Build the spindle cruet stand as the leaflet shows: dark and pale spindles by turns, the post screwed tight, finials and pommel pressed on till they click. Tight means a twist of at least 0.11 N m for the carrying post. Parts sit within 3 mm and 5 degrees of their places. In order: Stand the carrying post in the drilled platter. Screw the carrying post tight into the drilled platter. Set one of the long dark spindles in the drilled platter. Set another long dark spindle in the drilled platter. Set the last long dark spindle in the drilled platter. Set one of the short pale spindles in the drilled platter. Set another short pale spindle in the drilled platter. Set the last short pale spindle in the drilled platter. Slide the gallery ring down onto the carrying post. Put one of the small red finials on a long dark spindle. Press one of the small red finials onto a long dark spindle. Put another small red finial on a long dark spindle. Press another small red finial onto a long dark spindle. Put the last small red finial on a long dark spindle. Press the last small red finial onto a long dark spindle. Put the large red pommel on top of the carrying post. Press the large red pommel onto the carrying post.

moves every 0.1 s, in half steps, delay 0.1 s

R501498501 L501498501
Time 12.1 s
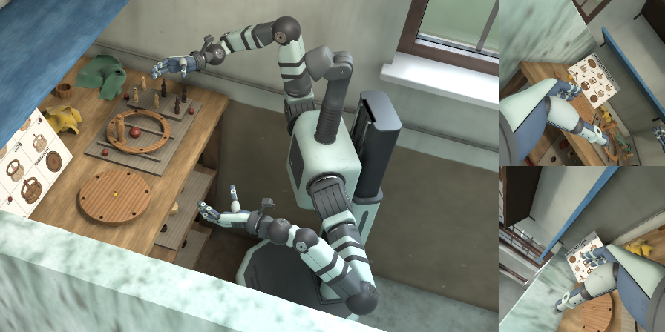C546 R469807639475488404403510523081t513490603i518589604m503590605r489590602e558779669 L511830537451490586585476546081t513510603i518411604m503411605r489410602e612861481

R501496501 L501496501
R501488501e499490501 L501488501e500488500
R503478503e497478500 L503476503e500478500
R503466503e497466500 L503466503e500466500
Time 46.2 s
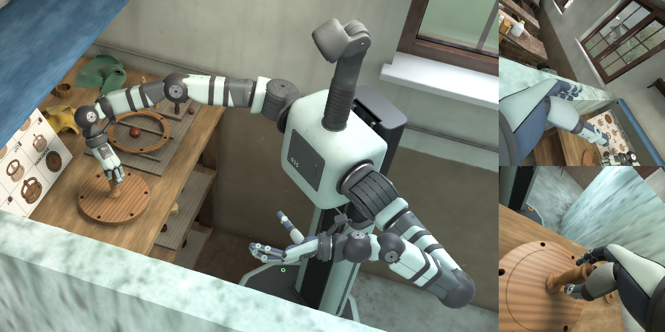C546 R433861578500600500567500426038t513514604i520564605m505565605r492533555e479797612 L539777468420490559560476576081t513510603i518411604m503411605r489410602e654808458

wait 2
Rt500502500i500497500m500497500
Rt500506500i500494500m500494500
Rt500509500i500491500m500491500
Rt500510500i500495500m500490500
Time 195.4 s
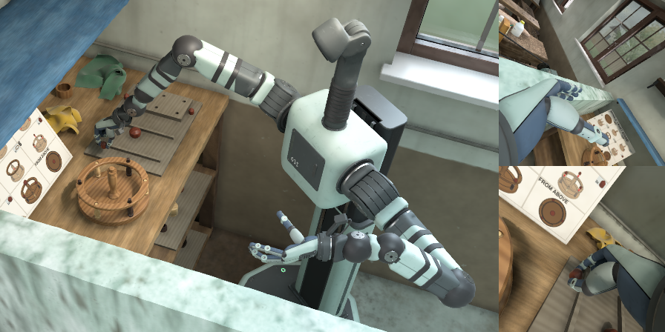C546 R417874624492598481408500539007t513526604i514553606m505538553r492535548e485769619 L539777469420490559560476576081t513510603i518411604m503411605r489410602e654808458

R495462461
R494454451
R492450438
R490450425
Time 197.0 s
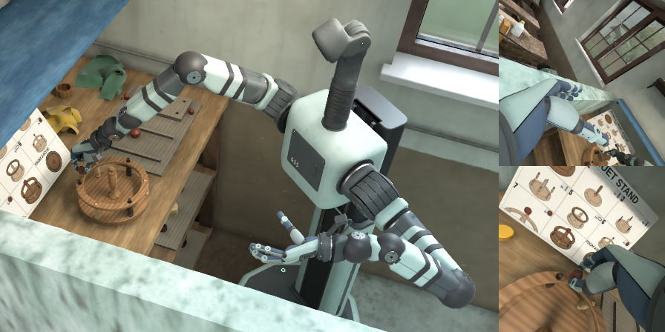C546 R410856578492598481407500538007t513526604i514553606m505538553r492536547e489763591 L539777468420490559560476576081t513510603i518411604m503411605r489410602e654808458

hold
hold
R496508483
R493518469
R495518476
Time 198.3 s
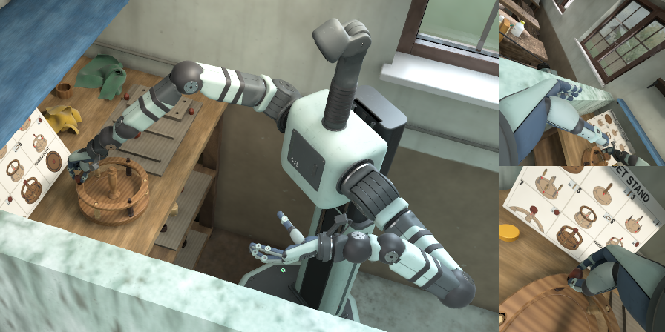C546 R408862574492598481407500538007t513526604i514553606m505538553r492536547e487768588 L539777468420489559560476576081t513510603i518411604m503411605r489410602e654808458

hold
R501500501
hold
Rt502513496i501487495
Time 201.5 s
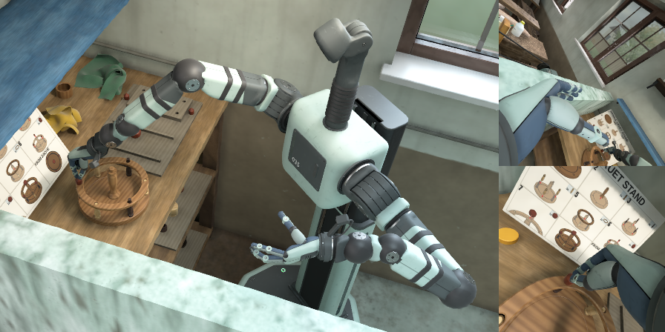C546 R407859574491598481407499538000t513532605i514542605m505537561r492534554e487767588 L540777468420489559560476576081t513510603i518411604m503411605r489410602e654808458

R503526503m500500498r500501498
R503528503
hold
hold
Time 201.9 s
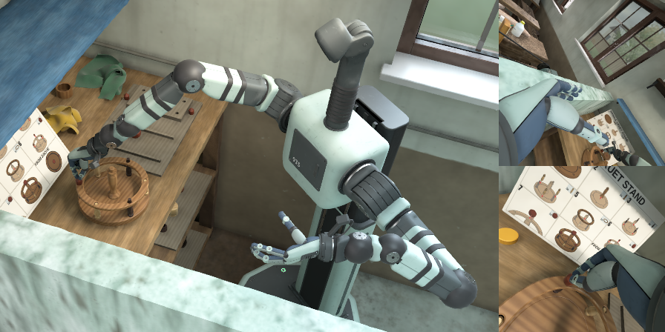C546 R407860574491598481407498538000t513532605i514541605m505537559r492535552e487768588 L540777468420489559560476576081t513510603i518411604m503411605r489410602e654808457

hold
R503510503m500500499
R504496504t501506498i501496498
R502494504t500502500i500499500
R503494503t500498500i500503500m500500501r500500501
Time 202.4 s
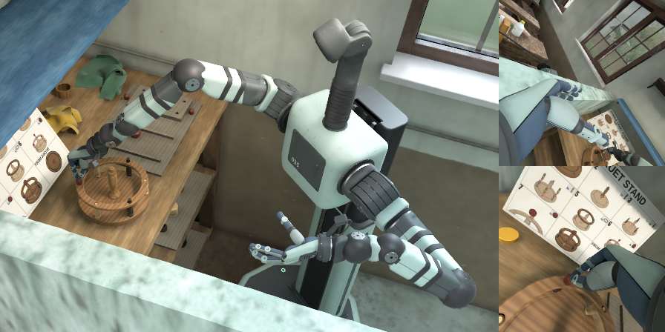C546 R407859574492598481407500538000t513532604i515541605m505537558r492535552e488767589 L539777468420490559560476576081t513510603i518411604m503411605r489410602e654808457

Rt500495500i499507500m500500503r500499502
Rt500492500i498510500m500500503r500499502
Rt500490500i498513500r500500502
Rt500491500i499512500m500500501
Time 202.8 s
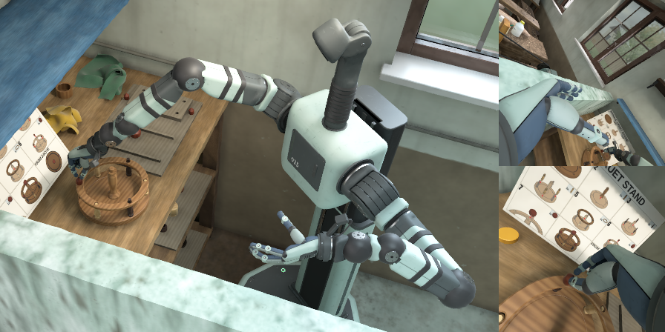C546 R408859574492598481407500538007t513524605i513551605m505537561r492534554e488766589 L539777468420489559560476576081t513510603i518411604m503411605r489410602e654808458

Rt500495500m500500501r500500501
hold
hold
hold
hold
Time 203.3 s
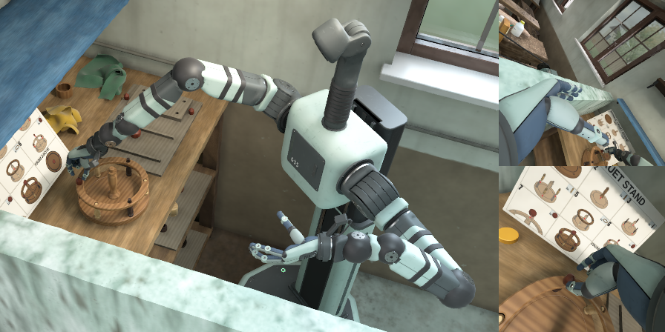C546 R408859574492598481407500538015t512519605i513558605m505537562r492534555e488766589 L539777468420490559560476576081t513510603i518411604m503411605r489410602e654808458

hold
R501500501
Rt500501500
R501506501
R501512501
R501518501
R501520501
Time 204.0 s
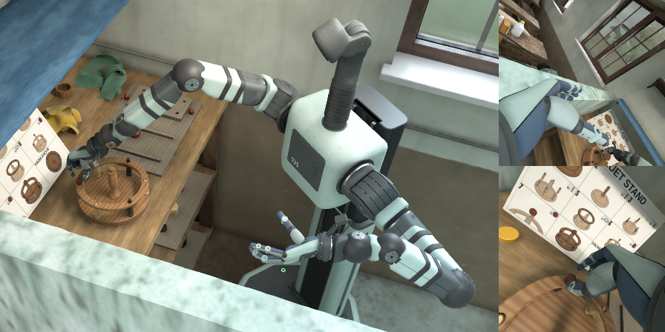C546 R408860574492598481407500538015t513520605i513558605m505537562r492534555e487768588 L539777468420490559560476576081t513510603i518411604m503411605r489410602e654808458

R501518501
R501514501
R501508501
hold
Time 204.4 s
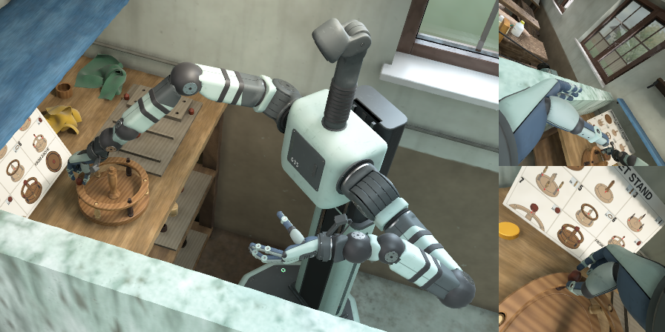C546 R408864574493598481407500538015t513520605i513558605m505537562r492534555e486770588 L539777468420490559560476576081t513510603i518411604m503411605r489410602e654808458

hold
Rt500502500i500499500
Rt500505500i500496500
Rt500505500
Rt500505500i500496500
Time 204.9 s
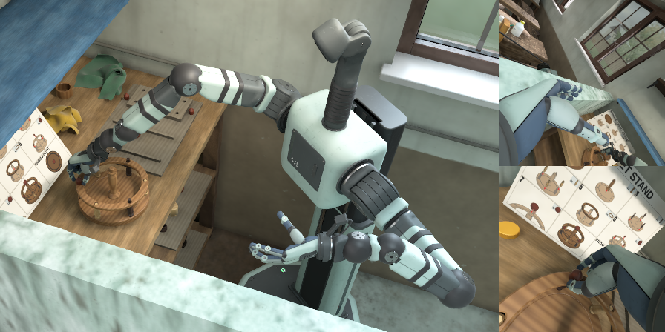C546 R408864574492598481407500538010t513524605i513555605m505537562r492534555e486770588 L539777468420490559560476576081t513510603i518411604m503411605r489410602e654808458

Rt500500499i500496500
Rt500499500i500496500
Rt500504499i500498499
Rt501510498i501495498m500500499r500500499
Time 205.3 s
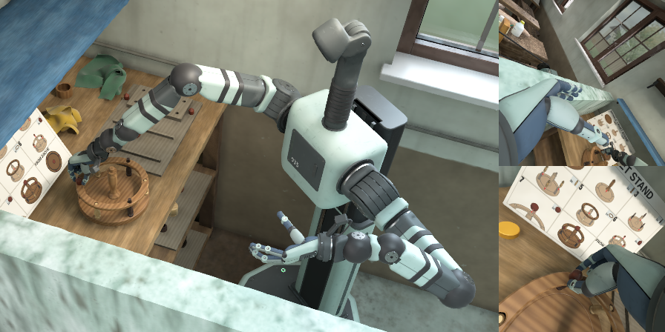C546 R408864574492598481407500538009t512523605i513553605m505537562r492534555e486770588 L539777468420490559560476576081t513510603i518411604m503411605r489410602e654808458

Rt501515496i501491497m500500497r500500497
hold
Rt501512497m500500497
Rt501511497i502490497m500500497r500500498
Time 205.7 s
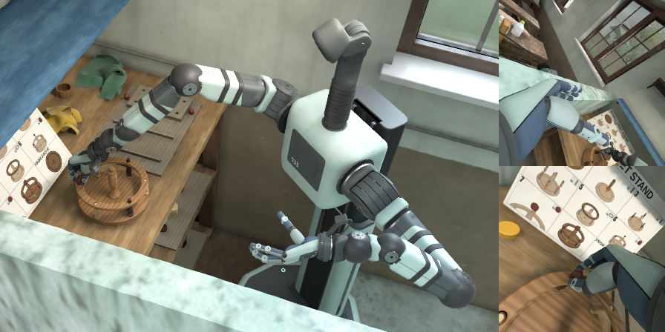C546 R408864574492598481407500538006t513526604i513553605m505537559r492534553e486770588 L539777468420490559560476576081t513510603i518411604m503411605r489410602e654808458

Rr500500498
Rm500500497r500500498
hold
Rm500500498r500500498
R500498503m500500498
R500496503
Rm500501498r500501498
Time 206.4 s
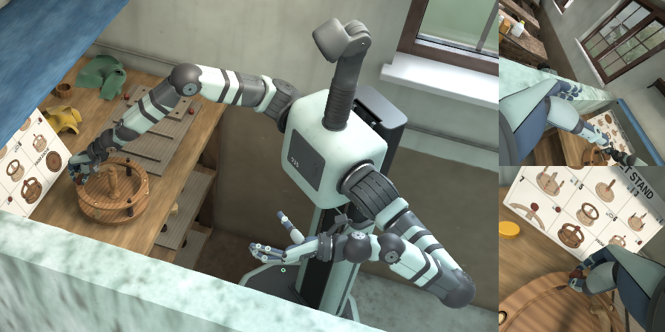C546 R408864574492598481407500538006t513526604i513553605m505537554r492534549e486770588 L539777468420490559560476576081t513510603i518411604m503411605r489410602e654808458

hold
hold
R500496503
R500494503r499501500
hold
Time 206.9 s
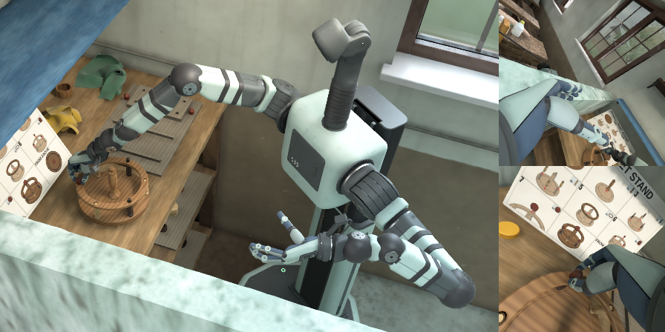C546 R408864574492598481407500538007t513526604i513553605m505538553r492535547e486770588 L539777468420490559560476576081t513510603i518411604m503411605r489410602e654808458

hold
R501498501
hold
hold
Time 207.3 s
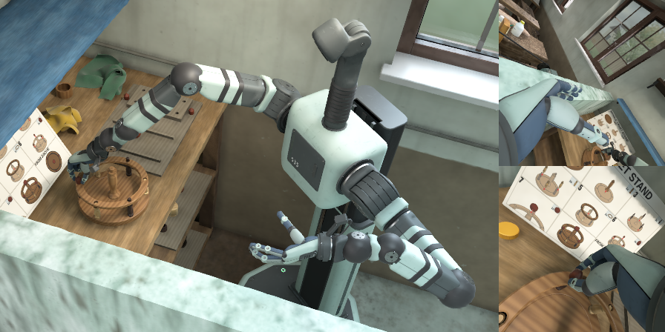C546 R408864574492598481407500538007t513526604i513553605m505538553r491536547e486770588 L539777468420490559560476576081t513510603i518411604m503411605r489410602e654808458

R501500501
R501502501t501508498i501492498
R501502501t500503499i500497499
Rt500499500i500501500
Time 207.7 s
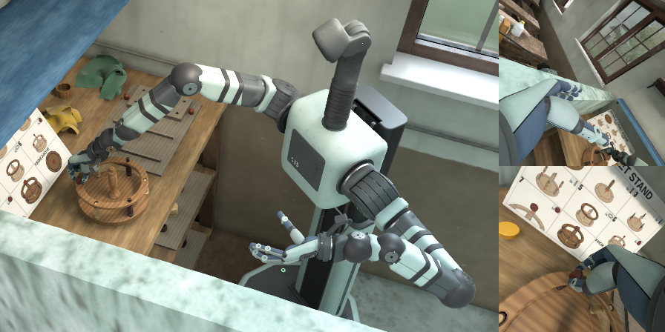C546 R408864574492598481407500538007t513526604i513553605m505538553r491536547e486770588 L539777468420490559560476576081t513510603i518411604m503411605r489410602e654808458

hold
Ri500501500
Rt500499500i500501500
Rt500497500i500503500
Rt500496500i500504500
Ri500502500
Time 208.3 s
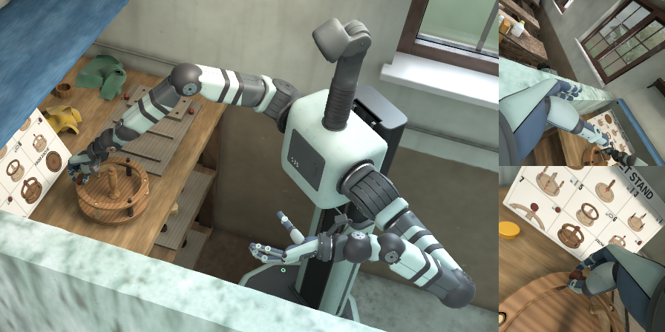C546 R408864574492598481407500538012t512522605i513556605m505538553r491536547e486770588 L539777468420490559560476576081t513510603i518411604m503411605r489410602e654808458

Ri500501500m500499504r500499504
Ri500501500m500500505
Rm500500505r501499505
Rm500500505r501499504
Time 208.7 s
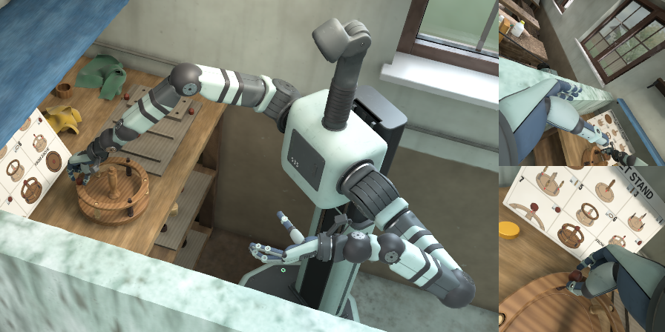C546 R408864574492598481407500538015t512520605i513558605m505537557r491535551e486770588 L539777468420490559560476576081t513510603i518411604m503411605r489410602e654808458

Rm500499504r500499504
Rm500500502
R500496503i499500500m500500502
R502476504
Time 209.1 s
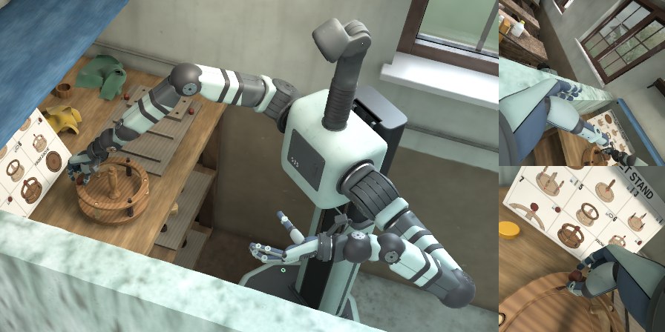C546 R408864574492598481407500538015t512520605i513559605m505537561r491534555e486770588 L539777468420490559560476576081t513510603i518411604m503411605r489410602e654808458

R503458511499502501500t500498500i499502500
R510464539499506501500i500502500
R514480570500512500500
R517488594500522500500
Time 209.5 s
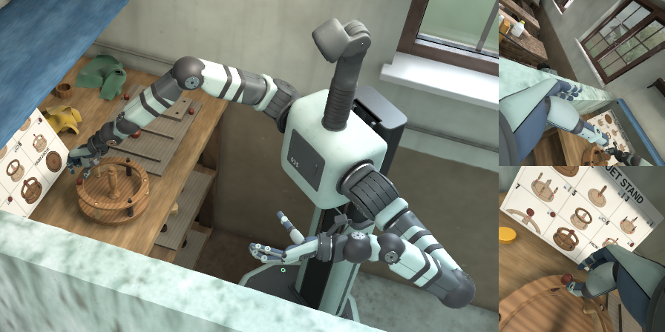C546 R409858579491598481409499541018t512518605i512561605m505537562r491534555e488763593 L539777468420489559560476576081t513510603i518411604m503411605r489410602e654808458

R519490604499532499500
R519492607499538499500
R520494608500540500500
R520500608500538500500
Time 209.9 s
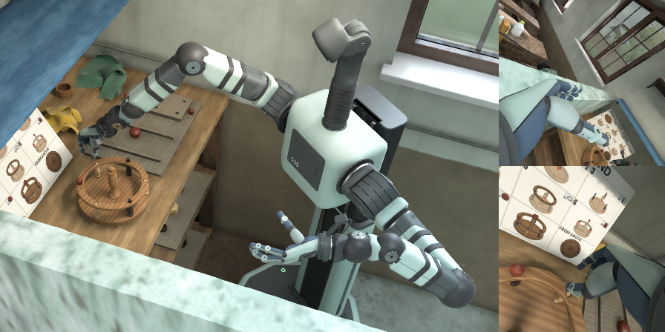C546 R412856601487598483421500561018t512518605i513561605m505537562r491534555e489760601 L539777468420490559560476576081t513510603i518411604m503411605r489410602e654808458

R522504609500538500500
R520506611501540499500
R520508608501540499500
R520512608501538501500
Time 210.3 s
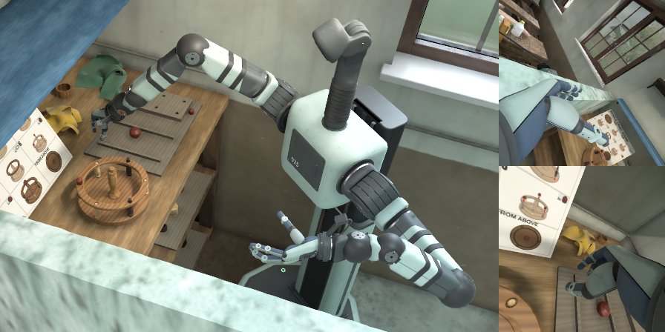C546 R416857624484598488442500581018t512518605i513561605m505537562r491534555e489760610 L539777468420490559560476576081t513510603i518411604m503411605r489410602e654808458

R519512607501538501500
R520512608500540500500
R519512607500540500500
R520514605500538500500
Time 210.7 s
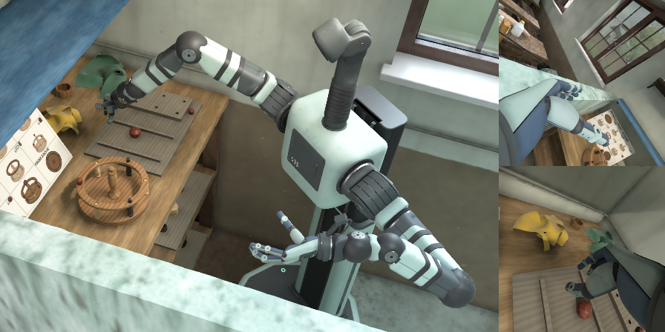C546 R420860647480598493467500595018t512518605i513561605m505537562r491534555e487765618 L539777468420490559560476576081t513510603i518411604m503411605r489410602e654808458

R520514605500538500500
R520514605500538500500
R519516607501538501500
R519518604501538501500
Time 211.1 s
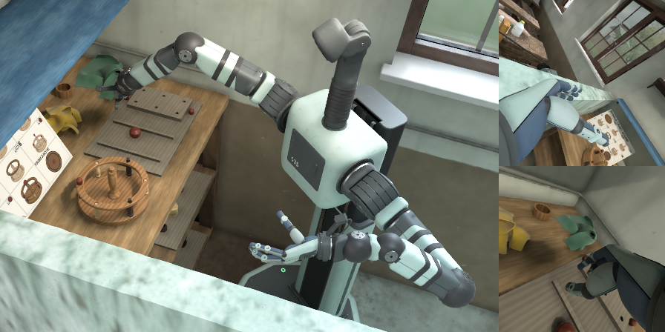C546 R424863670480598499495500600018t512518605i513561605m505537562r491534555e486774626 L539777468420490559560476576081t513510603i518411604m503411605r489410602e654808458

R517518600500536500500
R517516588500524500500
R515512576501514501500
R512508557
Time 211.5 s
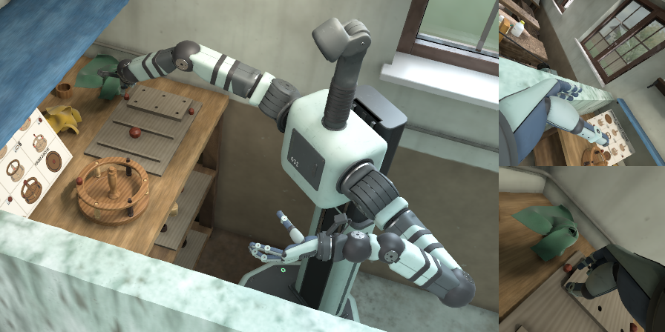C546 R427867691480598503517500599018t512518605i513561605m505537562r491534555e485786633 L539777469420490559560476576081t513510603i518411604m503411605r489410602e654808458

R510506542
R507502522
R503500506
hold
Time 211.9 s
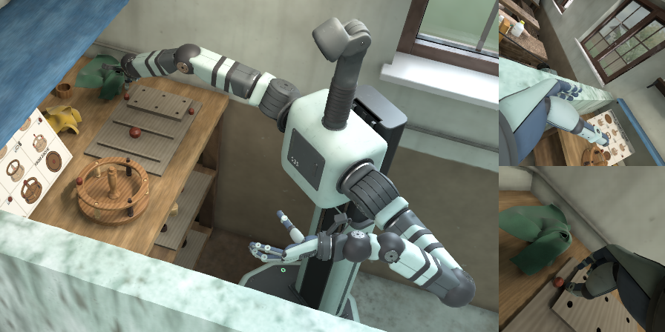C546 R428869699479598504519500598018t512518605i513561605m505537562r491534555e486789636 L539777469420490559560476576081t513510603i518411604m503411605r489410602e654808458

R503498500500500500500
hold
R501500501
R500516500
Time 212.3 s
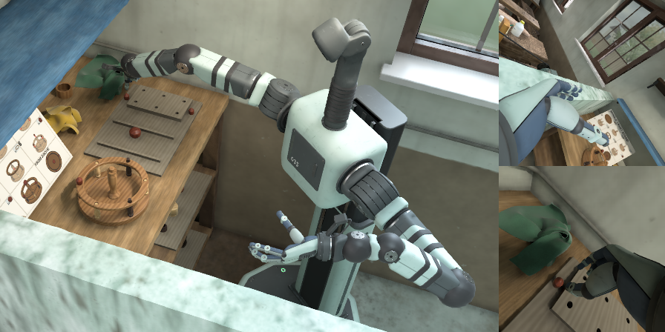C546 R428869699480598504519500598018t512518605i513561605m505537562r491534555e486789636 L539777469420490559560476576081t513510603i518411604m503411605r489410602e654808458

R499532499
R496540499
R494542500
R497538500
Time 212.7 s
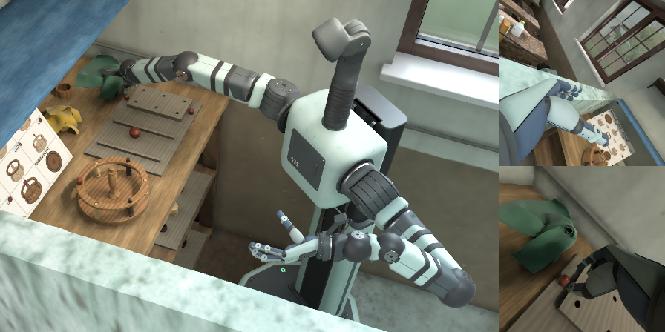C546 R427877699480598504519500598018t512518605i513561605m505537562r491534555e485798635 L539777469420490559560476576081t513510603i518411604m503411605r489410602e654808458

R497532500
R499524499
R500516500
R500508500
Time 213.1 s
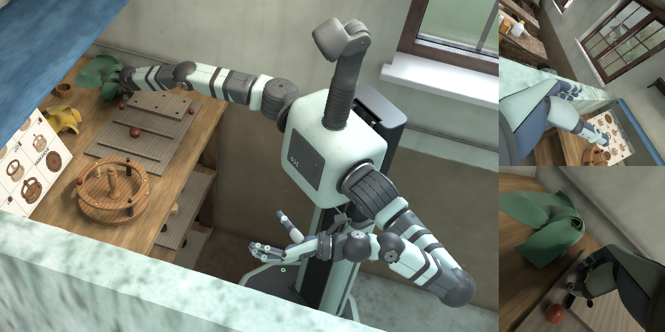C546 R426883699480598504519500598018t512518605i513561605m505537562r491534555e485805635 L539777469420490559560476576081t513510603i518411604m503411605r489410602e654808458

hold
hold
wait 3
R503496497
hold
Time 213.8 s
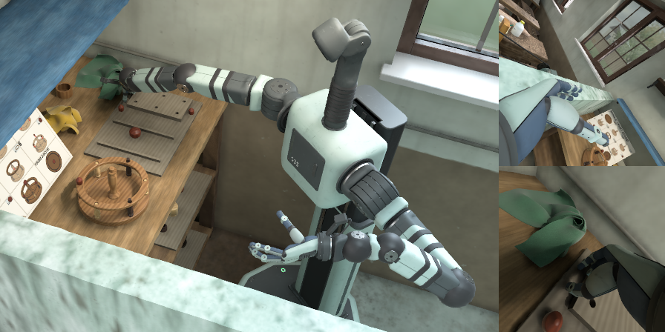C546 R426883699480598504519500598018t512518605i513561605m505537562r491534555e485806635 L539777469420490559560476576081t513510603i518411604m503411605r489410602e654808458

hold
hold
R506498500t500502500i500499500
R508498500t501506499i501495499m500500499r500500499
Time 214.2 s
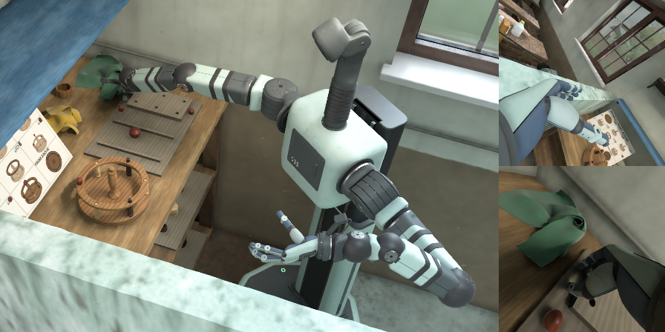C546 R426883698480598504519500598018t512518605i513561605m505537562r491534555e485805635 L539777469420490559560476576081t513510603i518411604m503411605r489410602e654808458

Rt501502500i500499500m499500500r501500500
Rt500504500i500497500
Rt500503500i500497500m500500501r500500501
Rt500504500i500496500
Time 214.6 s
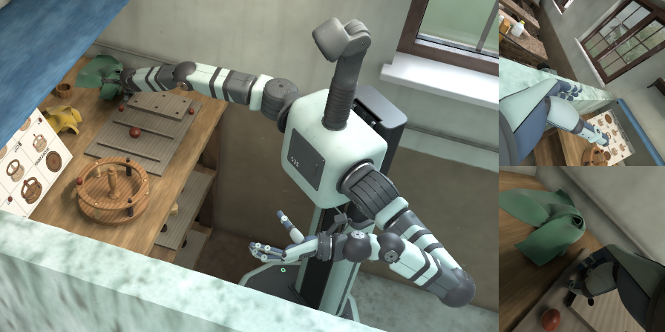C546 R427883698480598504519500598011t513523604i513557605m505537562r492534555e485804635 L539777469420490559560476576081t513510603i518411604m503411605r489410602e654808458

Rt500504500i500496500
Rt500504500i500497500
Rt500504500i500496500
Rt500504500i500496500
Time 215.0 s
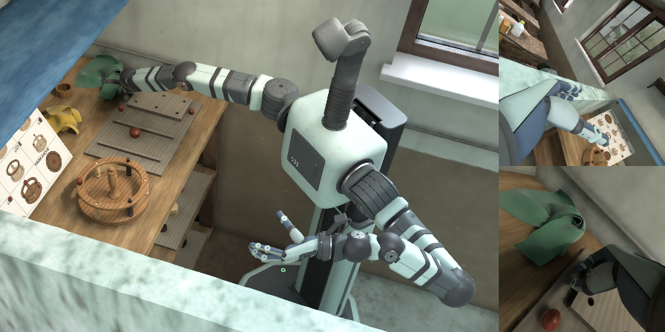C546 R427883698480598504519500598005t513528604i513553605m505537563r491534556e485804635 L539777469420490559560476576081t513510603i518411604m503411605r489410602e654808458

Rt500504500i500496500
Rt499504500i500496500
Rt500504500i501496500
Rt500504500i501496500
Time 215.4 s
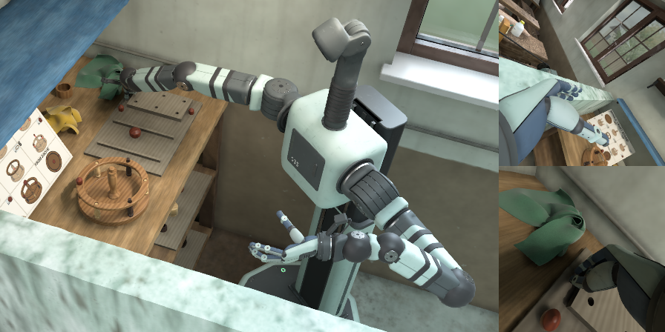C546 R427883698480598504519500598000t513532604i513548605m505537563r491534556e485804635 L539777469420490559560476576081t513510603i518411604m503411605r489410602e654808458

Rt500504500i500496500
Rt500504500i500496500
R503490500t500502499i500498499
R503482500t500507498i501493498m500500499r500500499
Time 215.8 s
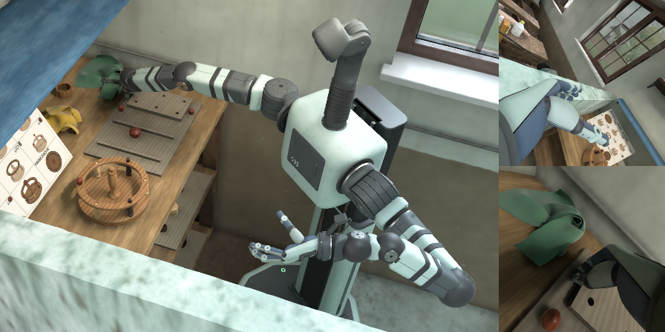C546 R427883698480598504519500598000t513535605i514545606m505537563r491534556e485804635 L539777469420490559560476576081t513510603i518411604m503411605r489410602e654808458

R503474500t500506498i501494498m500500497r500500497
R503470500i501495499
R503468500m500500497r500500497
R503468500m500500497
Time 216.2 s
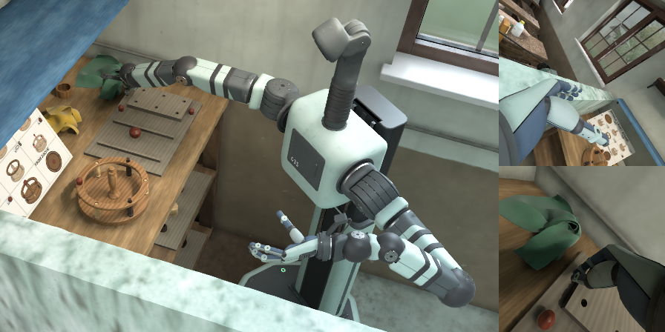C546 R427877698480598504519500598000t512536604i514545606m505537560r492534553e485798635 L539777469420490559560476576081t513510603i518411604m503411605r489410602e654808458

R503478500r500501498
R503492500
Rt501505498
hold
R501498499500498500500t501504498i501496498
